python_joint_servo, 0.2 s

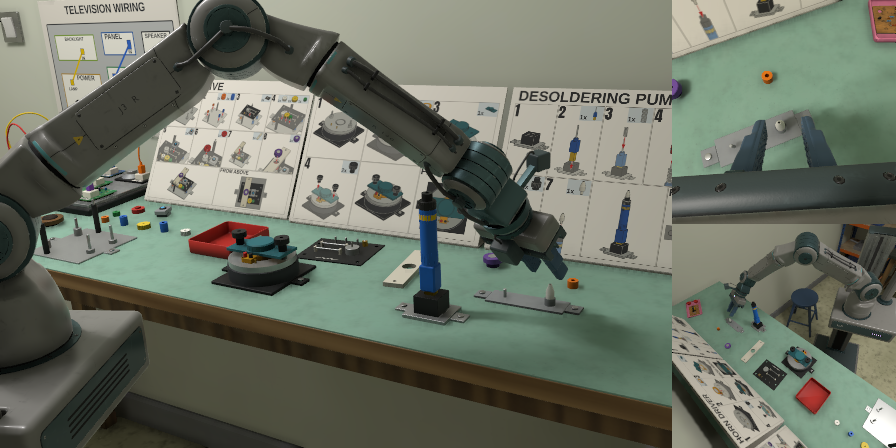R joints 64 53 -20 79 77 36 87, 320 -686 74, 50 -42 -76, -64 -77 0, 35. Torso joints 532. Base. Camera -769 -611 518, 93 19 -32, 18 -98 -8
arm.servo_j([1.113, 0.922, -0.352, 1.385, 1.347, 0.637, 1.527])
arm.gripper.move(0.035)
torso.move(0.532)
base.move(0.000, 0.000, 0.000)

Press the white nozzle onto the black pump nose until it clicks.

arm.servo_j([1.112, 0.933, -0.348, 1.379, 1.351, 0.631, 1.525])
